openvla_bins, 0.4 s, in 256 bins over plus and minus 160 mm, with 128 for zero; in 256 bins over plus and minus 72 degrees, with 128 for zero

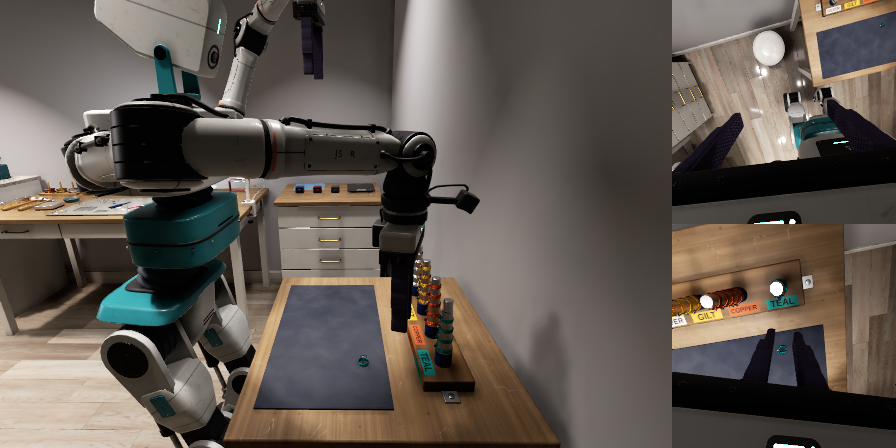R 105 150 552, 3 95 31, -34 30 -89, 27. L -57 -391 885, 2 95 31, -12 31 -94, 128. Base. Camera 420, -2 -95 -31

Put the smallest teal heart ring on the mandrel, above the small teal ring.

100 155 145 129 202 153 55 128 128 128 128 128 128 255 128 128 128
